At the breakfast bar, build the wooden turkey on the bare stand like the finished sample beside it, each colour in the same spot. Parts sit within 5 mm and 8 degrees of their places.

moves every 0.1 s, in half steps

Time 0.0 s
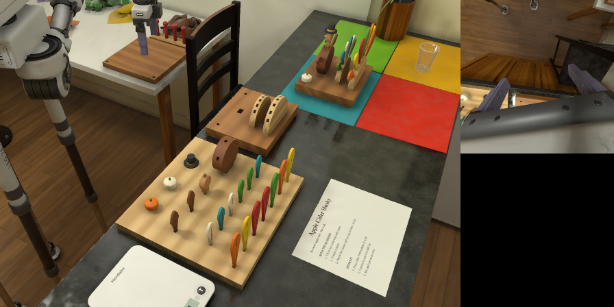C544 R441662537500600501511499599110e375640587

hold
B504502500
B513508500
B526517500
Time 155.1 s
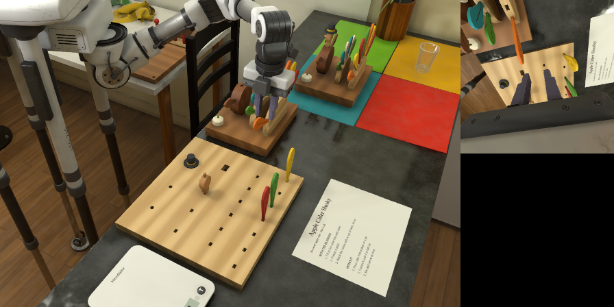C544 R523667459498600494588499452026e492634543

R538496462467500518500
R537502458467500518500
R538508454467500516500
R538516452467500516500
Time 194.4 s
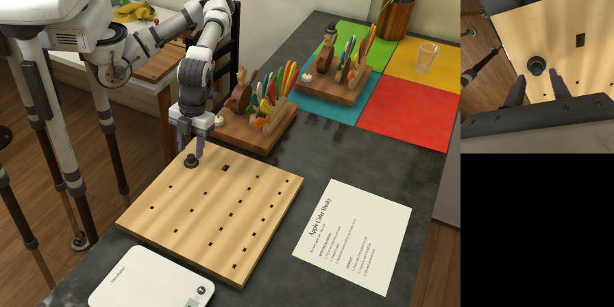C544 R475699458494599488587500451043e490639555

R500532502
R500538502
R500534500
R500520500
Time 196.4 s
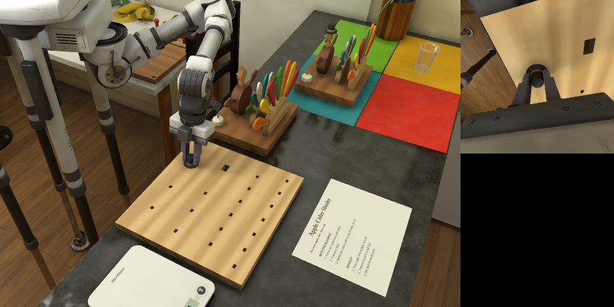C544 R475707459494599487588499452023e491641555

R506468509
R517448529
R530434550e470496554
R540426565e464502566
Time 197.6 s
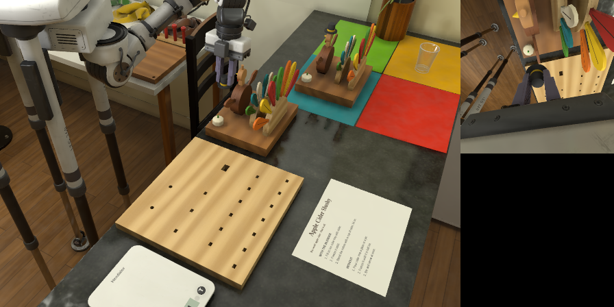C544 R498665496494599488588500452023e473639582

R550448581
R548464579
R544484572e476504522
R530504550e476498518
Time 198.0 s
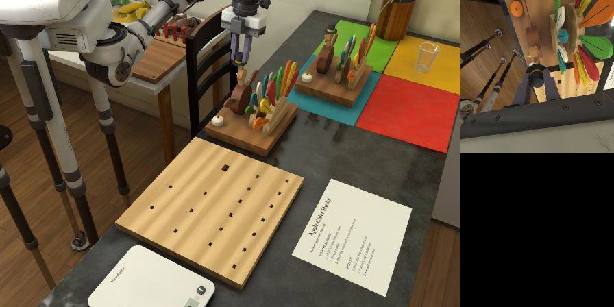C544 R508659511493599488588500452023e467639587

R517516527e478494513
R506514509e487494507
hold
hold
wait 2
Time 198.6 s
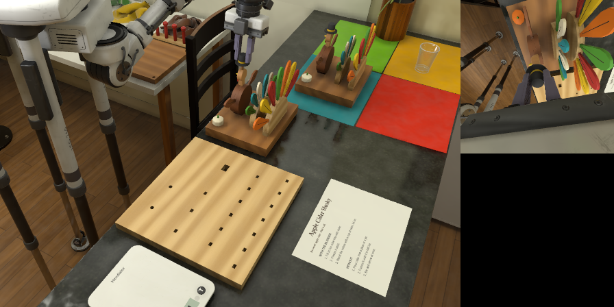C544 R509661514494599488588500452023e465638588

R500504500
R500506500
R500510500
R500512500
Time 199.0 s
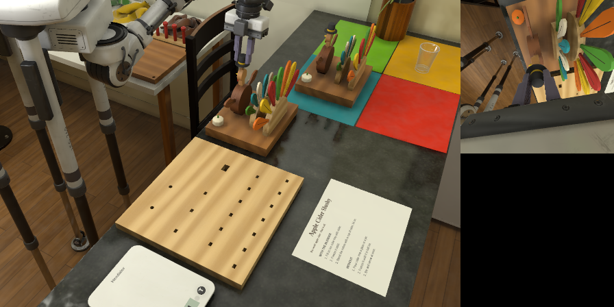C544 R509662513494599488588500452023e465639589

R500512500
R500510500
R500510500
R500512500
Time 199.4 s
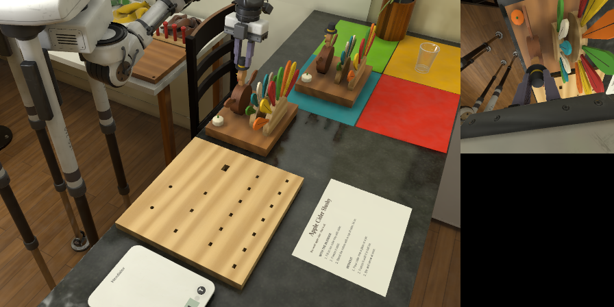C544 R509664514494599488588500452023e465640589

R500512500
R500508500
R500504500
hold
hold
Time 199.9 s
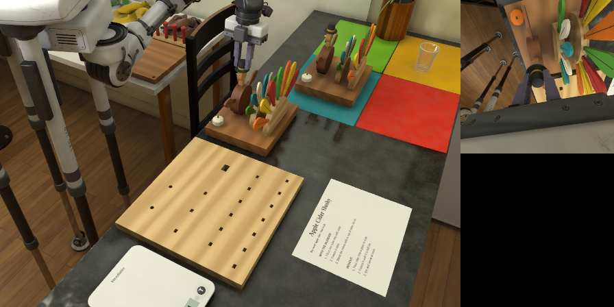C544 R509666514494599488588500452023e465641590

R500502500500500500519
hold
hold
hold
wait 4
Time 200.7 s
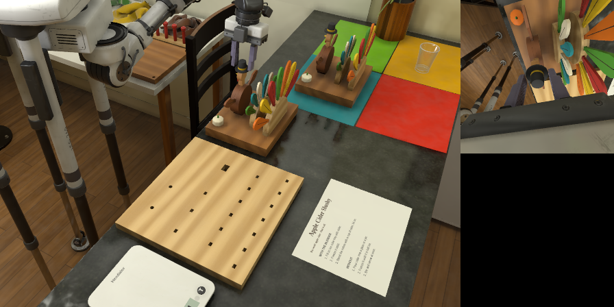C544 R509666514494599488588500452042e465641590

hold
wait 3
R497486495
R489472488
R472460470
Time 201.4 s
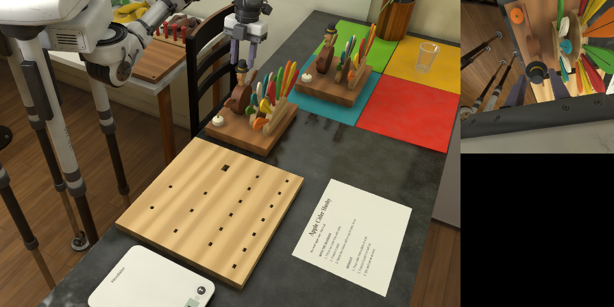C544 R508663512494599488588500452042e465639589

R456456453500500500528
R442458438
R436464429
R433468425e511462467
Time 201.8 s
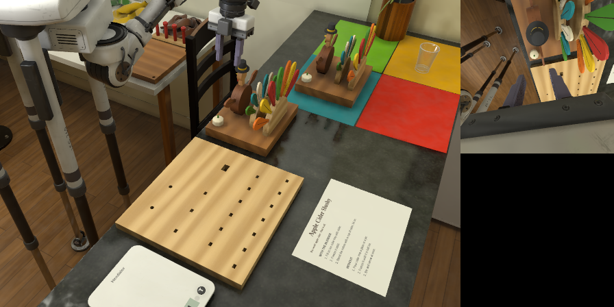C544 R497655501494599489588500452051e465631584

R435470427
R441474434e516472463
R447480443e531492464
R463486457e528502473
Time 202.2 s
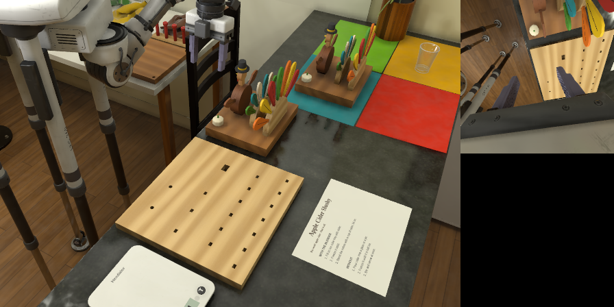C544 R484650487494599489588500452070e469625576

R478494474
R489498488
hold
hold
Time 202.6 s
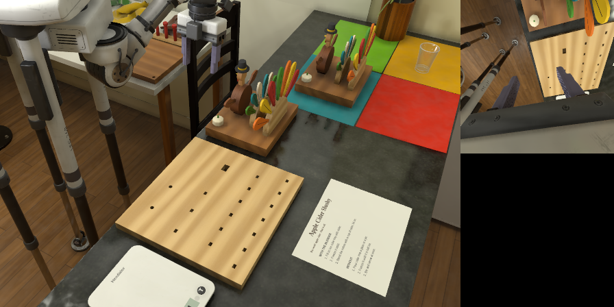C544 R481649483494599488588500452070e470624573

hold
hold
hold
hold
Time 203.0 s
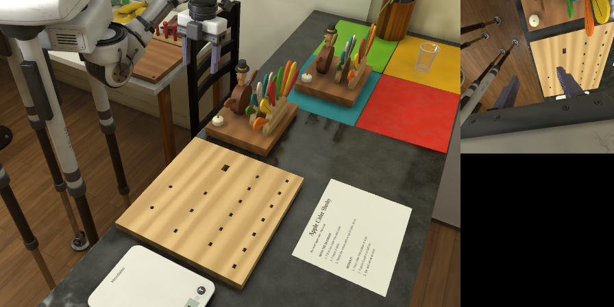C544 R481649483494599488588500452070e470625574

hold
hold
hold
hold
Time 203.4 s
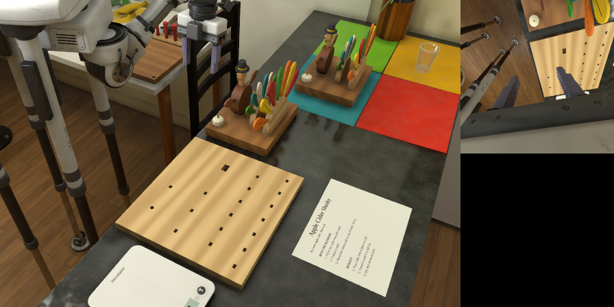C544 R481649483494599488588500452070e470625574

done
